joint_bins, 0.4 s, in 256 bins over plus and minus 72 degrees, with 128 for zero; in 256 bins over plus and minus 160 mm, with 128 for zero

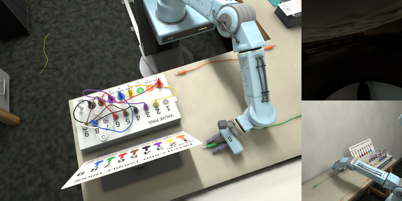R joints -13 71 -18 55 -70 77 -86, 758 -95 14, 10 -86 -50, 99 12 0, 27. Torso joints 453. Camera 871 -313 780, -42 7 -91, 30 95 -7

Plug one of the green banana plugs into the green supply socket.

129 130 128 123 129 130 126 0 128
